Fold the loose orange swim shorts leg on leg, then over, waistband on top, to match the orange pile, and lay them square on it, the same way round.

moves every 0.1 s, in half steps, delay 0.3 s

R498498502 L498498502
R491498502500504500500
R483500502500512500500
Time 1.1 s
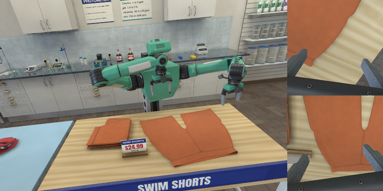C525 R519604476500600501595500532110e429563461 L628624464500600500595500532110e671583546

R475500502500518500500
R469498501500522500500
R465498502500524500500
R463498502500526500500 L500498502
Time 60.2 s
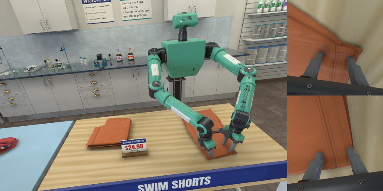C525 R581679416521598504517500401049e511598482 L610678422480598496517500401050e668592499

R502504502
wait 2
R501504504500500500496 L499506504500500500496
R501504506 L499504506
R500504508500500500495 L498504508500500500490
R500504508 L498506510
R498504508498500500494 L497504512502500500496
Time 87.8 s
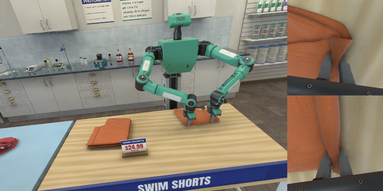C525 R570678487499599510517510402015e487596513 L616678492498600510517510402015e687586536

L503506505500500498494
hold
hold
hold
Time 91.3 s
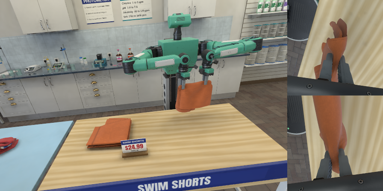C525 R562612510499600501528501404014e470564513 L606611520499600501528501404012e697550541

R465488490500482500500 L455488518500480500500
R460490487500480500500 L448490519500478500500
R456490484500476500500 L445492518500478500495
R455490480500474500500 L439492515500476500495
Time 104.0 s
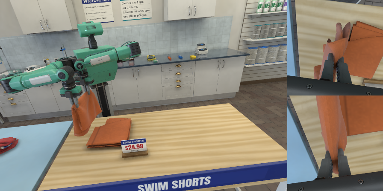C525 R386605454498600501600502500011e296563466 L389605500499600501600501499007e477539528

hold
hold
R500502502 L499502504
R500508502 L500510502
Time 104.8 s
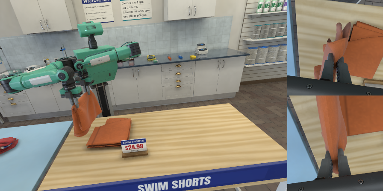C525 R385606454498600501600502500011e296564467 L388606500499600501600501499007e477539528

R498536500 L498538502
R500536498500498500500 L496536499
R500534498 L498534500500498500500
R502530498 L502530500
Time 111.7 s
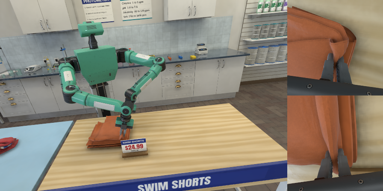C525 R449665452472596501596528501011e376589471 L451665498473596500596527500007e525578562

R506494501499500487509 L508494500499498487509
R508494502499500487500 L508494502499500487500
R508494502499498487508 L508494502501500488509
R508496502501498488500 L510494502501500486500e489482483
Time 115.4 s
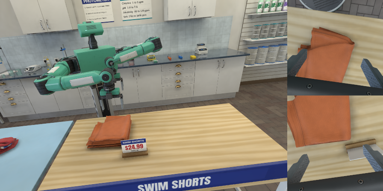C525 R441613457499600500600501502110e348566459 L433609517499600500600501501110e517536556

hold
hold
hold
L500498502
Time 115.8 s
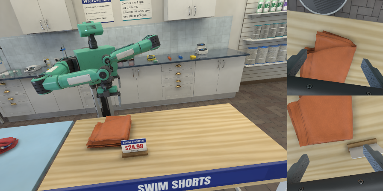C525 R438611457500600500600500502110e346565459 L429606520500600500600500501110e514533554

hold
hold
hold
hold
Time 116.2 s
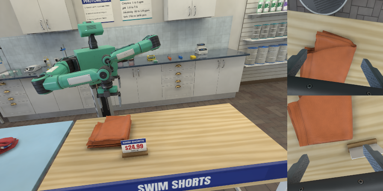C525 R438611457499600500600501502110e346565459 L429606520500600500600500501110e514533554

hold
hold
hold
hold
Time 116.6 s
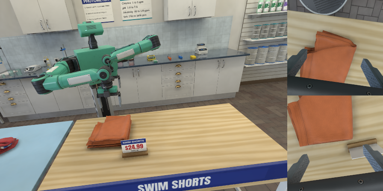C525 R438611457499600500600501502110e346565459 L429606520500600500600500501110e514533554

hold
hold
hold
hold
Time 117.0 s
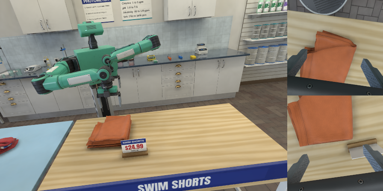C525 R438611457499600500600501502110e346565459 L429606520500600500600500501110e514533554

done
